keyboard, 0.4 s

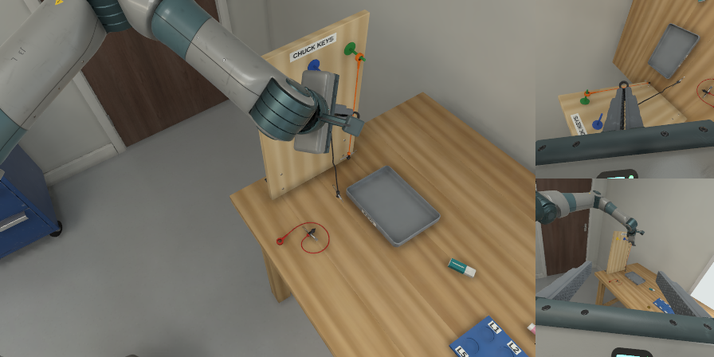R -199 410 -215, 25 15 96, 97 -9 -24, 128. L 98 554 553, 44 67 60, -18 71 -68, 4. Camera 1781, -8 80 59, 100 10 0

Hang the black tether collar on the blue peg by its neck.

L> a19 r5 w26 i14 q4 j6 x4
